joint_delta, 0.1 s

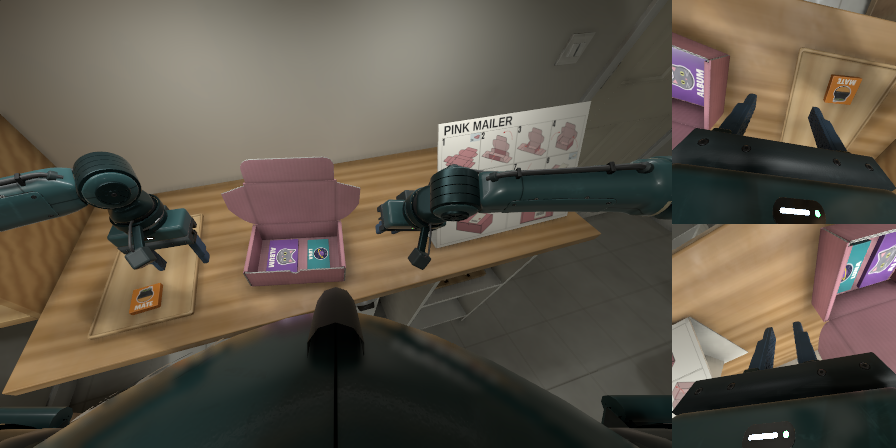R joints 89 47 -107 123 55 -57 80, 445 -113 114, 41 25 -88, -16 97 20, 26. L joints 83 73 -96 122 81 -80 61, 369 309 107, 2 0 -100, -20 98 0, 73. Torso joints 469. Base. Head 0 50. Camera 106 0 532, 64 0 -77, 0 -100 0

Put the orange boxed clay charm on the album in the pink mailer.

R500500500500500499500500 L482599506472506515414500 B500500500 E501499
